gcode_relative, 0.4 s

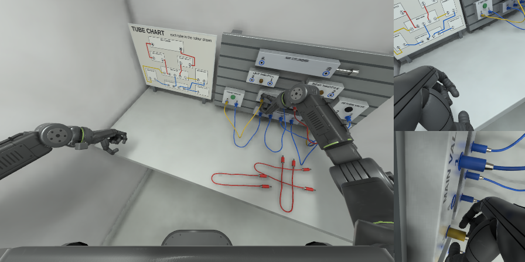R 675 -297 148, 77 58 -26, -17 -20 -96, 14, tips 14 20 90, 15 58 92, 5 36 58, -9 34 50, -18 34 46. L 436 291 121, -15 -34 -93, -92 40 0, 14, tips 14 -21 90, 14 -59 91, 5 -37 62, -8 -34 56, -18 -33 51. Base. Head 0 52. Camera 129 0 613, 62 0 -78, 0 -100 0

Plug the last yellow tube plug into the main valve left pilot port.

T1 G91 G1 X-5.2 Y-1.1 Z1.6 A0.0 B0.0 C0.0 S14.5
T1 M100 (middle) 0.0 0.1 2.6
T1 M100 (ring) 0.1 0.1 1.1
T1 M100 (little) 0.7 0.2 1.0
T2 G91 G1 X0.0 Y0.0 Z0.0 A0.0 B0.0 C0.0 S14.4
